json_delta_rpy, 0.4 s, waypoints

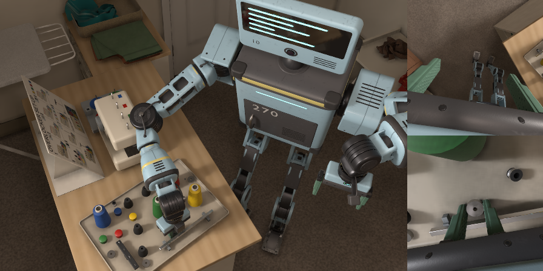R 523 -202 19, 1 0 -100, -90 43 -1, 27. L 388 254 406, 1 -1 -100, 7 -100 1, 110. Base. Camera 1075 161 1430, -56 -26 -79, -43 90 1

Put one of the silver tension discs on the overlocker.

{"right": {"position": {"x": -2.6, "y": -3.4, "z": 66.6}, "rotation": {"roll": -0.1, "pitch": 0.1, "yaw": 1.7}, "grip": 0.19}, "base": {"forward": -0.2, "left": -0.1, "turn_left": 0.0}}
